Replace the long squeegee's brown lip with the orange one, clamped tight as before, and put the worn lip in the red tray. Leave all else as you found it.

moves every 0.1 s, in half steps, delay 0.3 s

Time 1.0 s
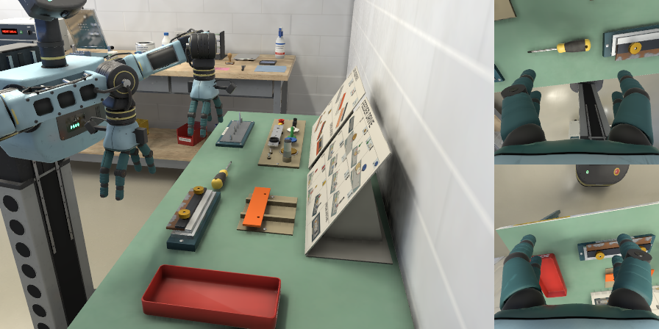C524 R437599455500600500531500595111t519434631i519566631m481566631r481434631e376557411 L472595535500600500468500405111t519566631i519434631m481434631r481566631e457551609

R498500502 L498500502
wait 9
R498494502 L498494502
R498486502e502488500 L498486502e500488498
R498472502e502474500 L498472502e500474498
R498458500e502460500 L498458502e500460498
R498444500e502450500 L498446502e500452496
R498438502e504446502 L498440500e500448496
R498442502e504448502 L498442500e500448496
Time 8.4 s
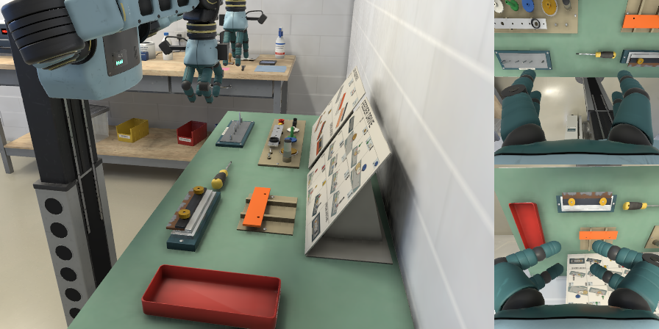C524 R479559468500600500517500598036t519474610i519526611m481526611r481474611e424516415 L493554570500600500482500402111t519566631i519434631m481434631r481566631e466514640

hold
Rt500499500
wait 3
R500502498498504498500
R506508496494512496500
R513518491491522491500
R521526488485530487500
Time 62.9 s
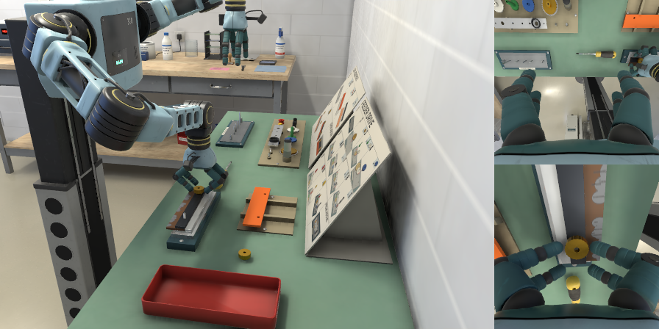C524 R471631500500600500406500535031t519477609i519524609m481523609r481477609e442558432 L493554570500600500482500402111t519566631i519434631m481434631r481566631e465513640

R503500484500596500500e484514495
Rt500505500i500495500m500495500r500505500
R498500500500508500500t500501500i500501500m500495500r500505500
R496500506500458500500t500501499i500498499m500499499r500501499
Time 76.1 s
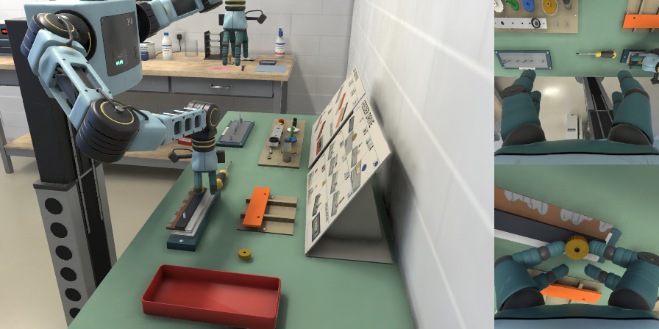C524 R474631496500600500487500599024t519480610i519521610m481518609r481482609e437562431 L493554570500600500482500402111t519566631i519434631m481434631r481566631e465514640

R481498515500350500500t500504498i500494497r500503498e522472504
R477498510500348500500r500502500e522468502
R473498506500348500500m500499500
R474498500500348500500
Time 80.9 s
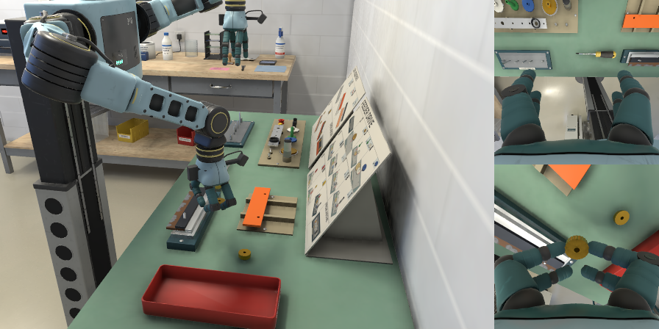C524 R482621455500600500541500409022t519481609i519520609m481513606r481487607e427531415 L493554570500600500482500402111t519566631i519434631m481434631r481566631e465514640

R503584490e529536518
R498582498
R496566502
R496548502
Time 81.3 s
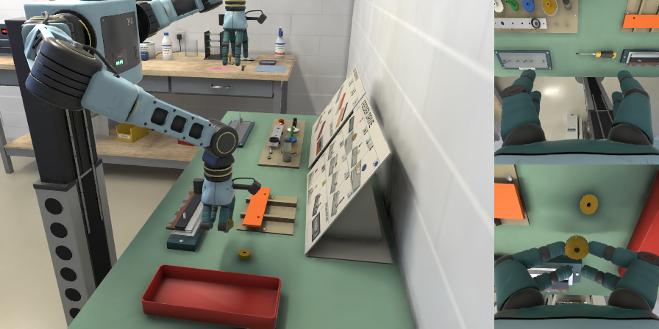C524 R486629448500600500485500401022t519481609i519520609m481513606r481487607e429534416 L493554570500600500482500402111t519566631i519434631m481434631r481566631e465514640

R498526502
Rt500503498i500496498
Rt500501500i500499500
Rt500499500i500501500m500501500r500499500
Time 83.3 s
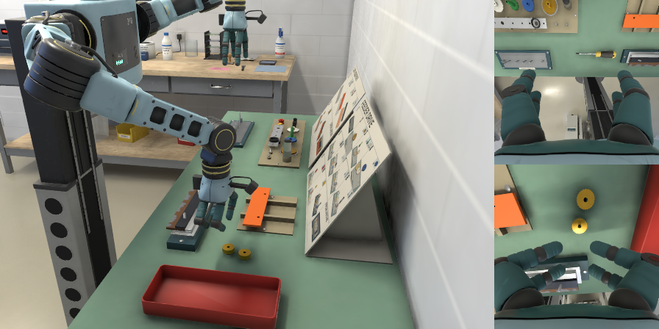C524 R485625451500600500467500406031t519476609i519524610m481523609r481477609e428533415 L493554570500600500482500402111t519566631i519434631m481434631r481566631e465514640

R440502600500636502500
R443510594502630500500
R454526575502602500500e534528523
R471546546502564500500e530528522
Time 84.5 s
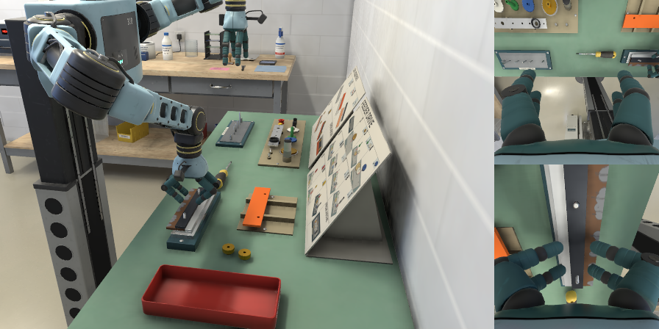C524 R467629480500600500402500518031t519477609i519524610m481523609r481477609e436539420 L493554570500600500482500402111t519566631i519434631m481434631r481566631e465514640

R498524502
R498524502
R498516500
hold
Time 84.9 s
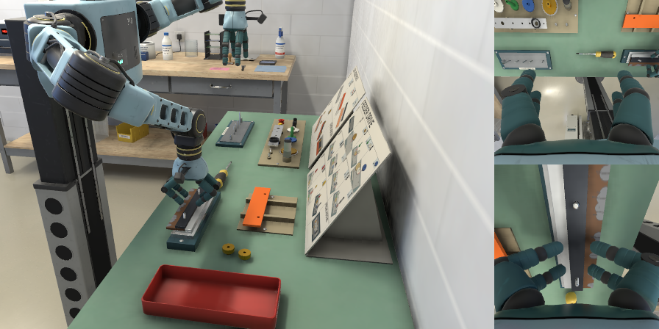C524 R467630481500600500402500518031t519477609i519524610m481523609r481477609e436539420 L493554570500600500482500402111t519566631i519434631m481434631r481566631e465514640

hold
hold
Rt500505500i500495499m500495500r500505500
hold
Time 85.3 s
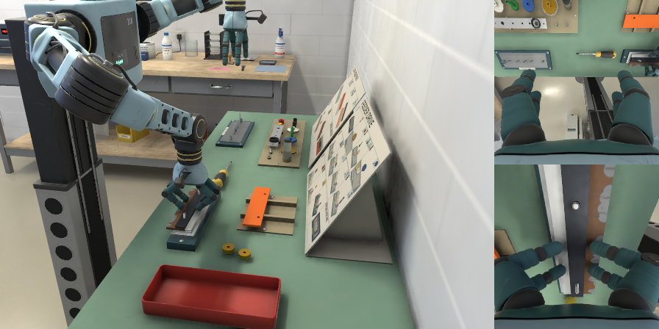C524 R467633481500600500402500518031t519477609i519524610m481523609r481477609e437541421 L493554570500600500482500402111t519566631i519434631m481434631r481566631e465514640

Rt500505500i500495500r500505500
Rt500505500i500495500m500495500r500505500
Rt500505500i500495500m500495500r500505500
Rt500505500i500495500r500505500
Rt500499500i500495500m500495500r500505500
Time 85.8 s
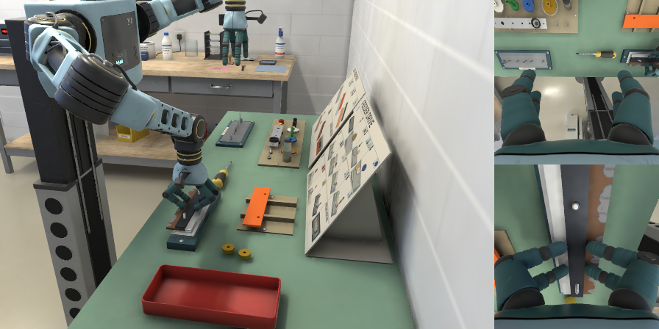C524 R467633481500600500402500518021t519482609i519519609m481518609r481482609e437541421 L493554570500600500482500402111t519566631i519434631m481434631r481566631e465514640

Rt500501500i500499500m500500501r500501500
Rt500502499i500497498m500497498r500503498
Rt500505497i500494495m500494495r500507495
Rt500506496i500491494m500491494r500509494
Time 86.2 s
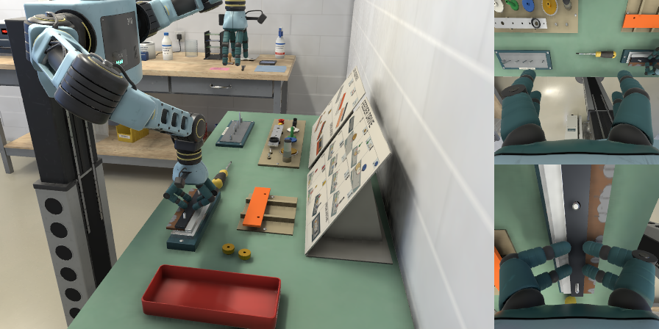C524 R467633481500600500402500518013t519485609i519515609m481515609r481486609e437541421 L493554570500600500482500402111t519566631i519434631m481434631r481566631e465514640

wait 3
R498496500
R498492500
R498482500
R498474502
R498468502
R498464500
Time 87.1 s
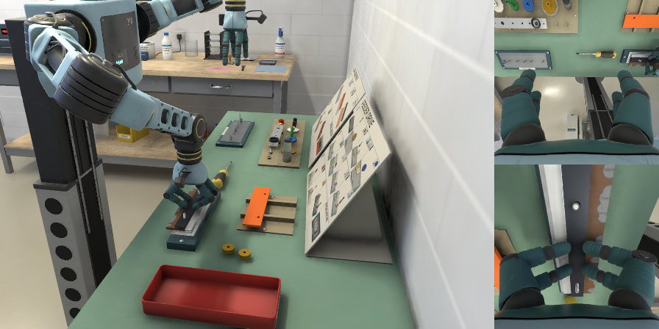C524 R467633481500600500402500518013t519486609i519515609m481515609r481486609e436541421 L493554570500600500482500402111t519566631i519434631m481434631r481566631e465514640

R498472500
R498486500500502500500
hold
hold
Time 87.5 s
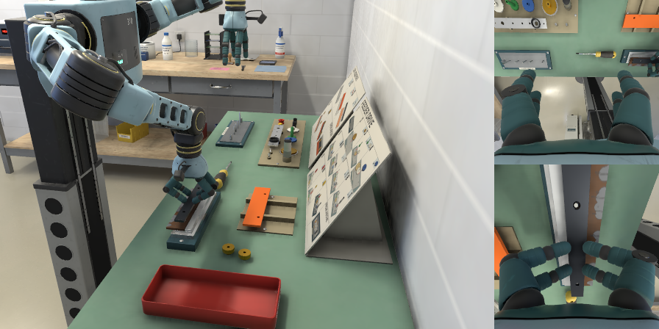C524 R467628481500600500402500517013t519486609i519515609m481515609r481486609e435539420 L493554570500600500482500402111t519566631i519434631m481434631r481566631e465514640

hold
R526496504
R558492508
R597488511500498498500
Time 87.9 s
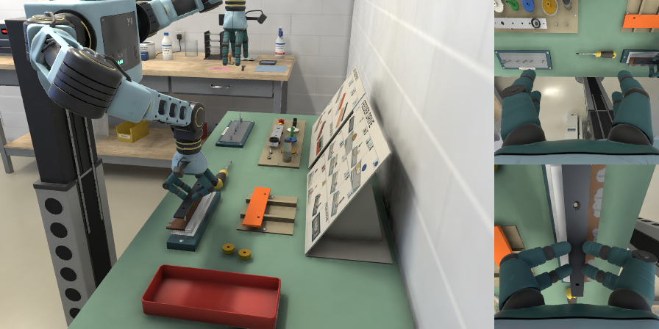C524 R467626481500600500402500518013t519486609i519515609m481515609r481486609e435538419 L493554570500600500482500402111t519566631i519434631m481434631r481566631e465514640

R623486515e562496551
R639484518500498498500e570494561
R645484519
R647482519
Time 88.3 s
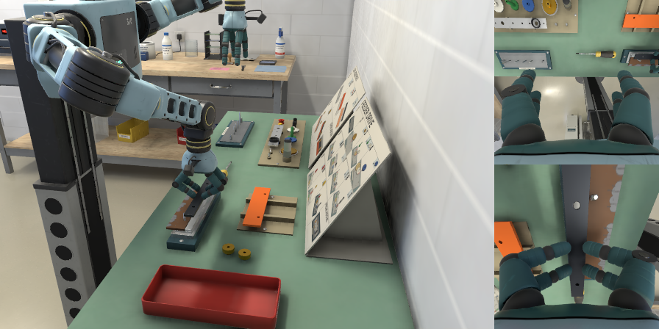C524 R475625482500600500402500518013t519486609i519515609m481515609r481486609e439538422 L493553570500600500482500402111t519566631i519434631m481434631r481566631e465514640

R645484519500498498500
R637490518
R625504515
R591530511
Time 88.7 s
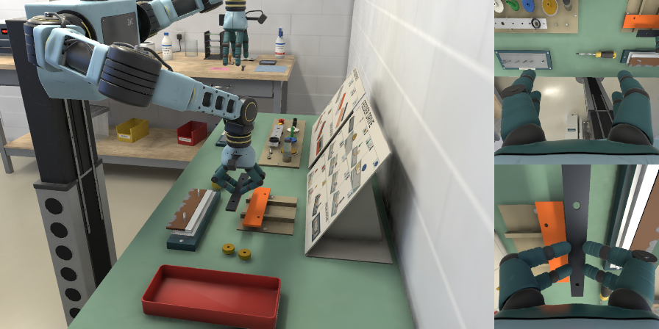C524 R500623485499600500401499517013t519486609i519515609m481515609r481486609e451538434 L493554570500600500482500402111t519566631i519434631m481434631r481566631e465514640

R554558506
R522570502
R506568498
R498556498
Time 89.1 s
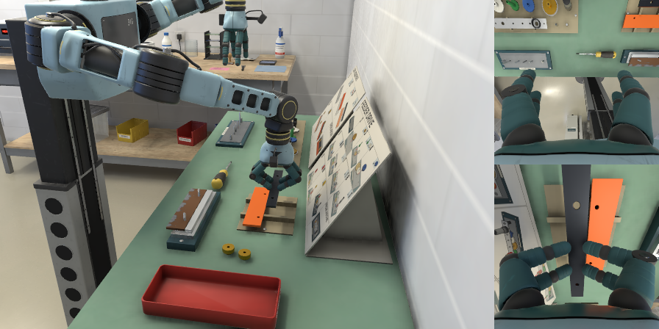C524 R522624488499600500401499516013t519486609i519515609m481515609r481486609e460542451 L493554570500600500482500402111t519566631i519434631m481434631r481566631e465514640

R496542498
R496524498
Rt500504497i500493496m500493496r500506496
Rt500502499i500498499m500498499r500502499
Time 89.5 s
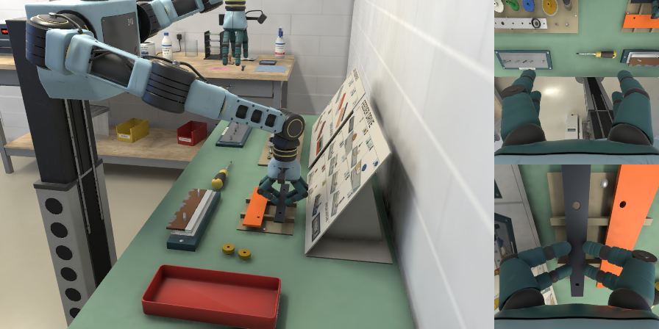C524 R525635488499600500401499516013t519486609i519515609m481515609r481486609e461549459 L493554570500600500482500402111t519566631i519434631m481434631r481566631e465514640

R498496500t500499500i500501500m500501500r500499500
Rt500496500i500504500m500504500r500496500
Rt500494500i500506500m500506500r500494500
Rt500493500i500506500m500506500r500493500
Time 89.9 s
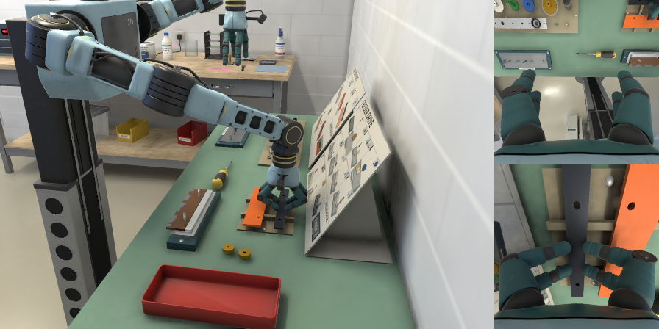C524 R525638488500600500401500516013t519486609i519515609m481515609r481486609e461551460 L493554570500600500482500402111t519566631i519434631m481434631r481566631e465514640

hold
hold
R496498498
R496484498t500498500i500503500m500503500r500497500
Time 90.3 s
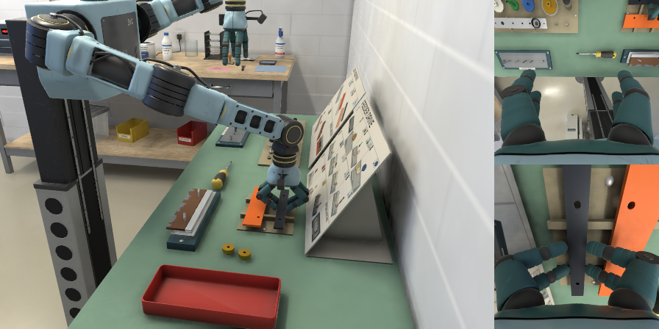C524 R525638488500600500401500516023t519481609i519520609m481520609r481481609e461551460 L493554570500600500482500402111t519566631i519434631m481434631r481566631e465514640

R496456498
R488430497i500502500
R470414496500500498500t500499500
R440420494500500496500t500492506i500508506m500508506r500492506
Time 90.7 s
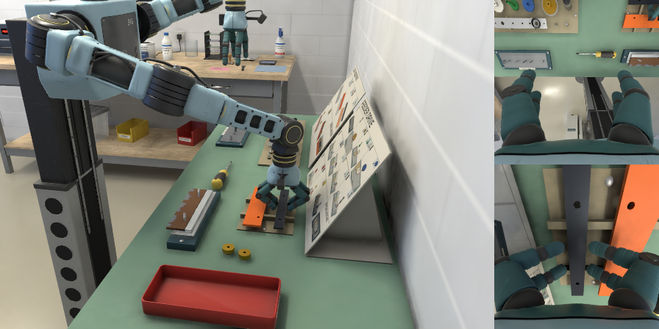C524 R525638488500600500401500516028t519478609i519522609m481522609r481478609e461551460 L493554570500600500482500402111t519566631i519434631m481434631r481566631e465514640

R403440487500500496500
R371464484498500494500
R351484481498500494500t500497502e437464401
R343494482498502494500
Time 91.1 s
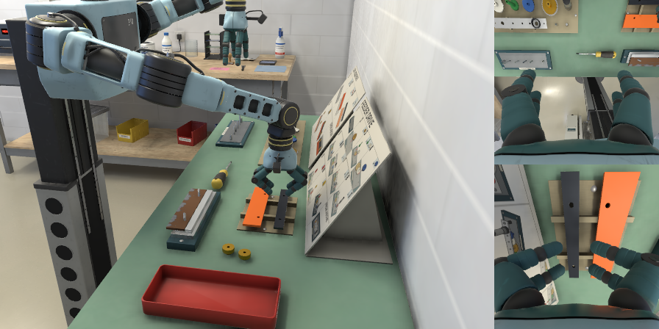C524 R521625488502600500401502516033t519475610i519525610m481525610r481475610e459543449 L493554570499600500482500402111t519566631i519434631m481434631r481566631e465514640

R341500482500502496500
R341500482500502496500
R343500482500500494500
R361510486498500496500
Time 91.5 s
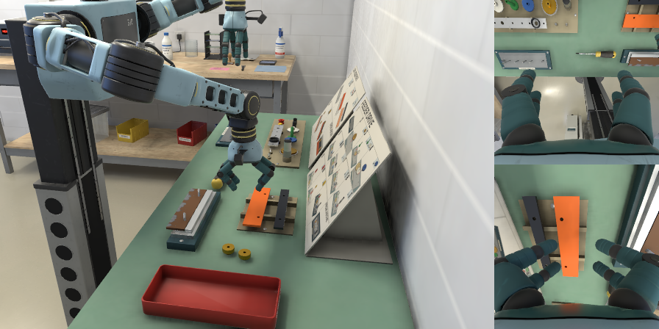C524 R499621485507600499402507517047t519468615i519531615m481531615r481469615e449536431 L493554570499600500482500402111t519566631i519434631m481434631r481566631e465514640

R392526490498500498500
R430542493e479518490
R464556497500500500500e498520502
R486550499
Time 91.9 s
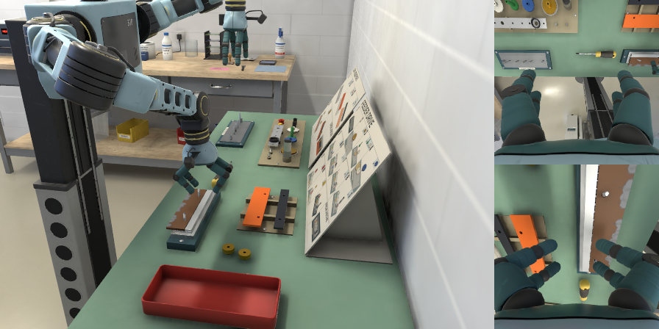C524 R473621481512599498402512517047t519468615i519532615m481532615r481469615e435536419 L493554570499600500482500402111t519566631i519434631m481434631r481566631e465514640

hold
R496512500
R496502500
hold
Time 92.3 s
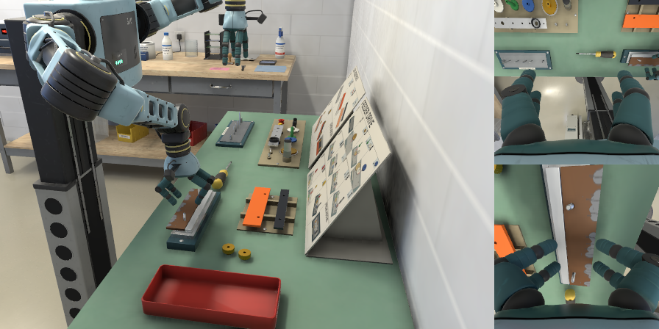C524 R465629480512599498402512517047t519468615i519532615m481532615r481469615e433539419 L493554570500600500482500402111t519566631i519434631m481434631r481566631e465513640

hold
hold
hold
R500498502
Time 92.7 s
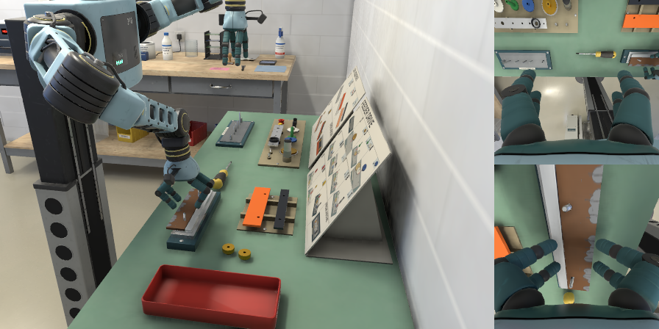C524 R464631480512599498402512517047t519468615i519532615m481532615r481469615e433540419 L493554570500600500482500402111t519566631i519434631m481434631r481566631e465514640

R500498502
hold
hold
R500508502
R500514502500502500500t500505496i500495496m500495496r500505496
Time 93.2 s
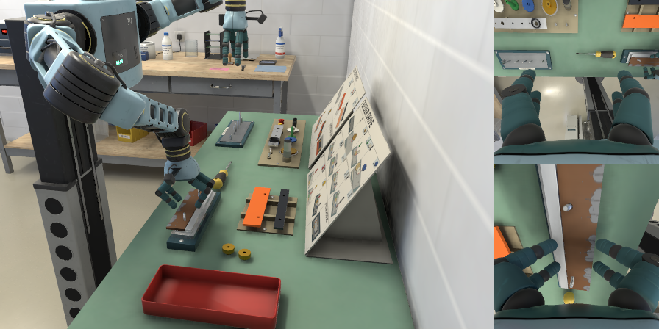C524 R465631481512599498402512517047t519468615i519532615m481532615r481469615e434540419 L493554570500600500482500402111t519566631i519434631m481434631r481566631e465514640

R498516504
R498514502
R498510502t500503497i500497497m500497497r500503497
R498506500t500503498i500497498m500497498r500503498
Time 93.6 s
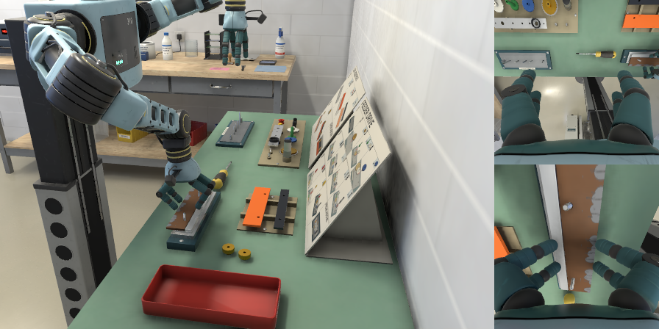C524 R465632481512599498402512518043t519470614i519530614m481530614r481470614e434540419 L493554570500600500482500402111t519566631i519434631m481434631r481566631e465514640

R498504500t500503498i500497498m500497498r500503498
R498504500t500504499i500497498m500501500r500503498
R500504500t500504499i500501500m500501500r500503499
R500504500t500505500m500501501r500504500
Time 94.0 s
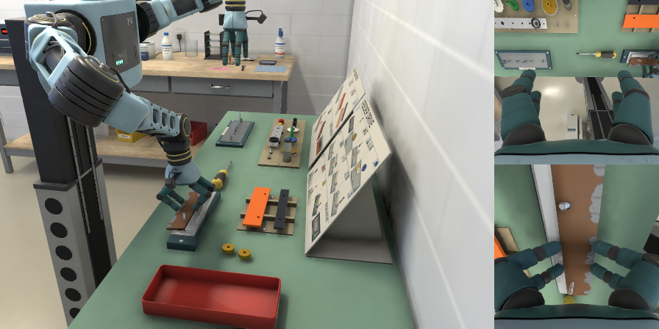C524 R465634481512599498402512518035t519475610i519526611m481526611r481474610e435541420 L493554570500600500482500402111t519566631i519434631m481434631r481566631e465514640

Rt500505500r500505500
Rt500501500r500505500
Rt500500499r500503500
Rt500502498i500496498m500496498r500503498
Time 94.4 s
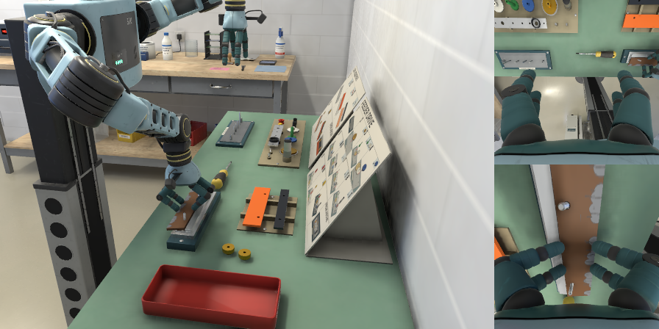C524 R465634481512599498402512518031t519479610i519526611m481527611r481479609e435542420 L493554570500600500482500402111t519566631i519434631m481434631r481566631e465513640

Rt500504498i500493497m500493497r500505497
Rt500505497i500491496m500491496r500507495
Rr500508496
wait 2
R496500500499500508500t500505498
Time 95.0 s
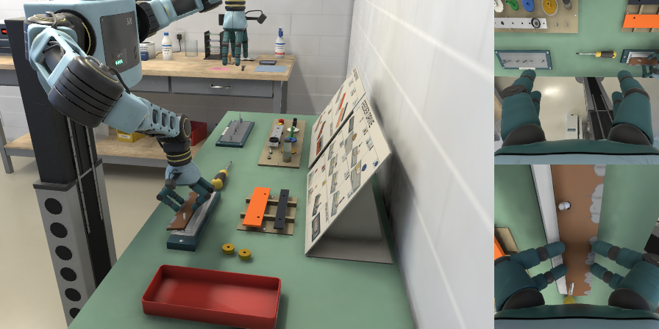C524 R465634481512599498402512518031t519479609i519526611m481527611r481479609e435542420 L493554570500600500482500402111t519566631i519434631m481434631r481566631e465514640

R496496500501500514500
R496488500503500516500
R496478502503500512500
R496470502501500508500
R496468502502500506500
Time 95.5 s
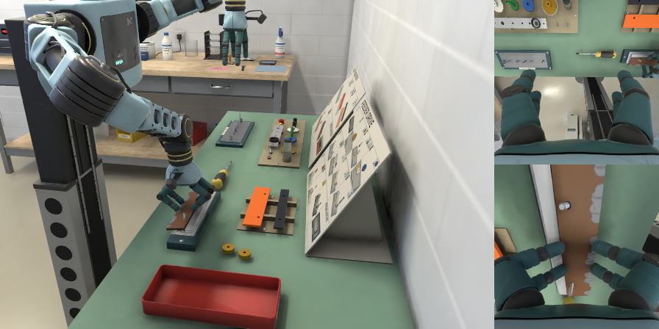C524 R465634481508600498402509518031t519479609i519526611m481527611r481479609e435541420 L493554570500600500482500402111t519566631i519434631m481434631r481566631e465514640

R498466500
R498466500502500504500
R498476500
R498488500500500502500
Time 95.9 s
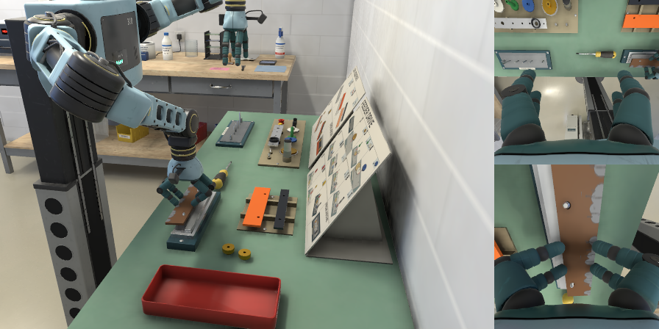C524 R464630481502600500402502518031t519479609i519526611m481526611r481479609e435539420 L493554570500600500482500402111t519566631i519434631m481434631r481566631e465514640

R498496500
hold
hold
R506496472500482500500
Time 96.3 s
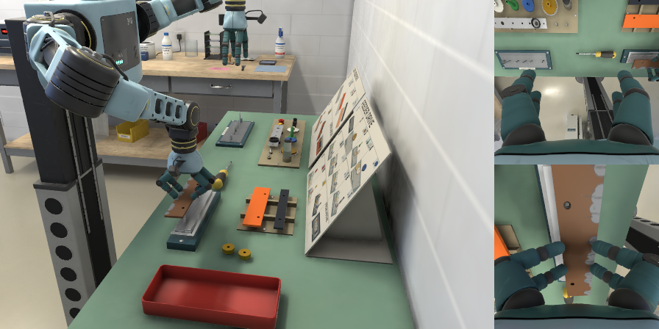C524 R464626481500600500402500518031t519479609i519526611m481527611r481479609e434537419 L493554570500600500482500402111t519566631i519434631m481434631r481566631e465514640

R515494439500464500500e466478477
R526492398500440500500e444472468
R532490370500424500500e430472465
R537490354498412500500e430478469
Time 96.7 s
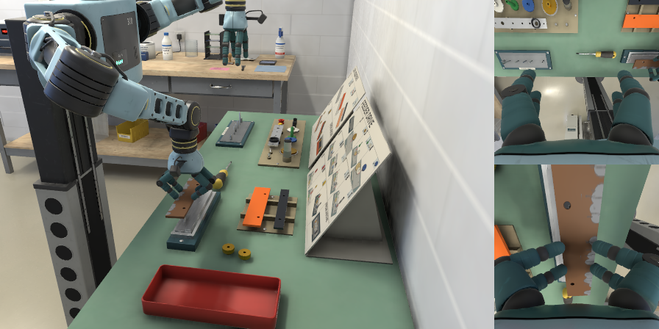C524 R465625479500600500401500513031t519479609i519526611m481527611r481479609e434537419 L493554570500600500482500402111t519566631i519434631m481434631r481566631e465514640

R539488348498408500500e438480475
R539488346498406500500
R539486348500406500500
R539488348498406500500
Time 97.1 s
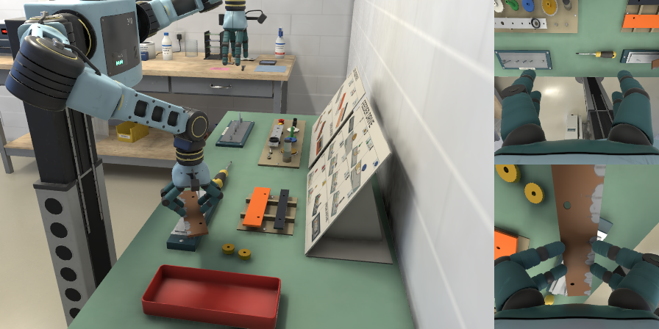C524 R471624457500600500405500469031t519479609i519526611m481527611r481479609e423532413 L493553570500600500482500402111t519566631i519434631m481434631r481566631e465514640

R539488348498406500500
R539488350498408500500
R534494360498414500500
R523518399498438498500
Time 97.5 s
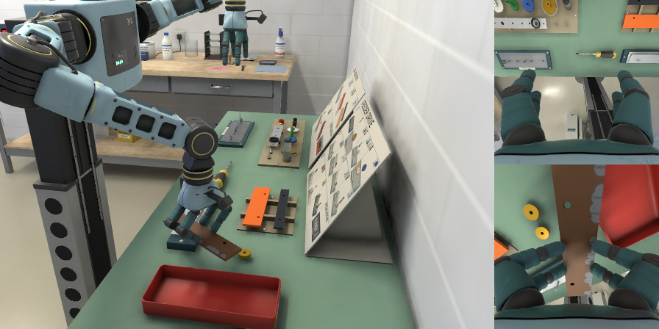C524 R478622431499600500436500423031t519479609i519526611m481527611r481479609e415531410 L493554570500600500482500402111t519566631i519434631m481434631r481566631e465514640

R514538443498464498500
R506538478
R500522496498494500500
hold
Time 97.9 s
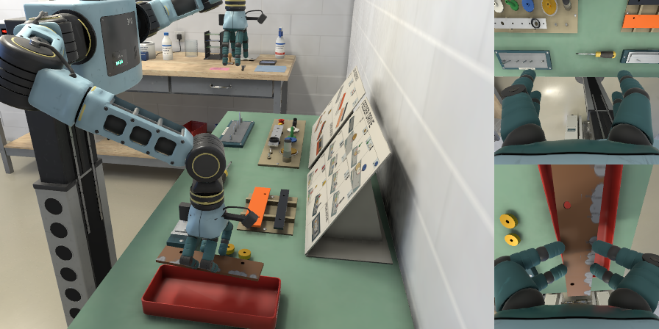C524 R484623409499600501476501403031t519479609i519526611m481527611r481479609e416532410 L493554570500600500482500402111t519566631i519434631m481434631r481566631e465514640

hold
hold
hold
hold
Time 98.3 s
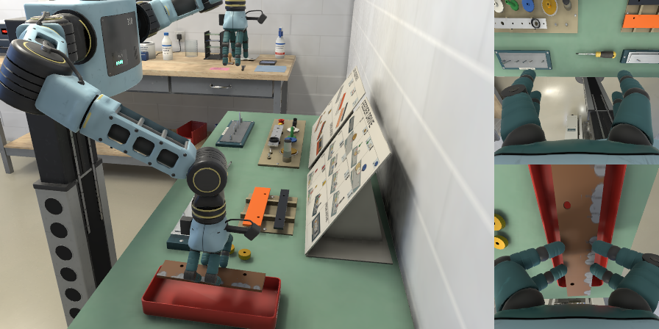C524 R485627408500600500480500402031t519479609i519526611m481527611r481479609e418533411 L493554570500600500482500402111t519566631i519434631m481434631r481566631e465514640

hold
R498498504
hold
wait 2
R502520498500498498500
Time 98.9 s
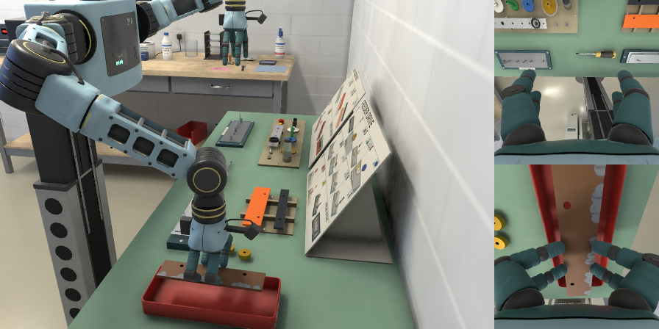C524 R485627408500600500480500402031t519479609i519526611m481527611r481479609e418533411 L493554570500600500482500402111t519566631i519434631m481434631r481566631e465514640

R504544494500496498500e529514510
R504560496
R502562498
R498550500500498500500
R496538502
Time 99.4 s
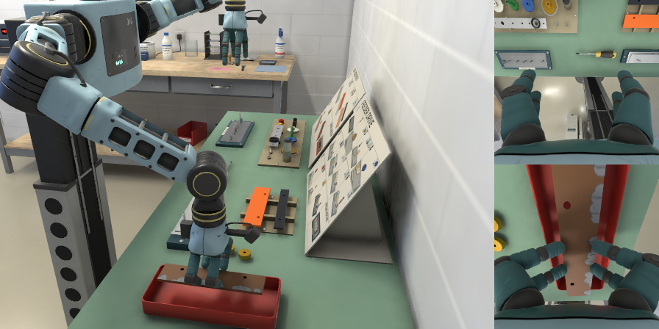C524 R485630407500600500481500402031t519479609i519526611m481527611r481479609e420535412 L493553570500600500482500402111t519566631i519434631m481434631r481566631e465514640

R496520502
R498508502t500504498i500493497m500494497r500505497
R498502502t500501499i500498499m500498499r500502499
R500498502498500500500t500499500i500501501m500501501r500499500
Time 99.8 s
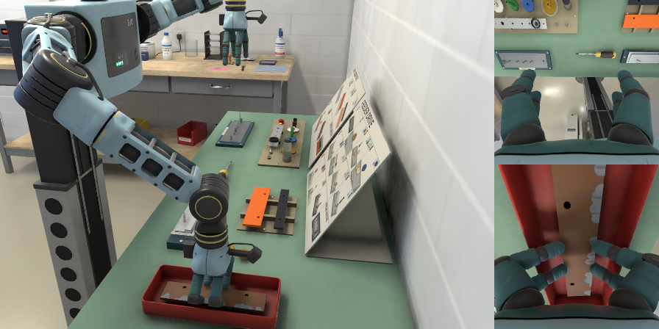C524 R486640407500600500482500402031t519479609i519526611m481527611r481479609e425538414 L493554570500600500482500402111t519566631i519434631m481434631r481566631e465514640

Rt500497500r500497500
Rm500501501
Ri500501501m500501501
Ri500501501
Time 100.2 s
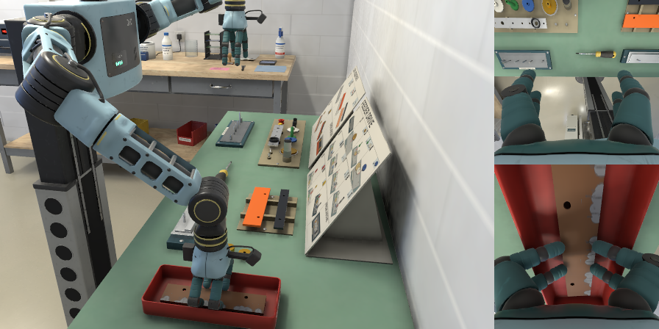C524 R486641407500600501482501402031t519479609i519526611m481527611r481479609e425539414 L493554570500600500482500402111t519566631i519434631m481434631r481566631e465514640

Rm500501501
Ri500501501m500501501r500498501
R498484502t500495504i500506505m500506505r500494504
R498458502i500507505m500507505r500493504
R500428506498502500500i500502502m500503502r500495503
R499408512500504500500t500499501i500496497m500496497r500499501
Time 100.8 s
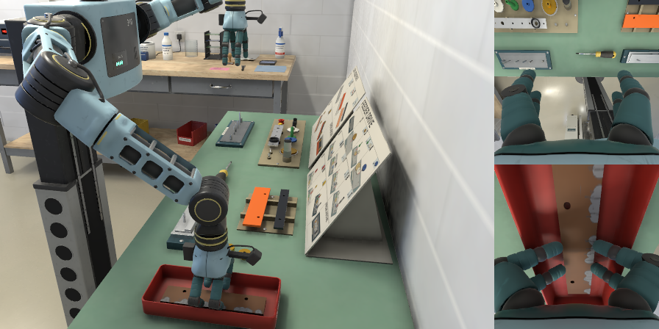C524 R486641407500600500482500402035t519476609i519528612m481528612r481477609e425539414 L493554570500600500482500402111t519566631i519434631m481434631r481566631e465514640

R505410534500516500500t500501499i500495495m500495495
R515426567500536500500r500501499
R529450602500554502500i500498498m500498498e527476508
R537474629500568502500e551482520
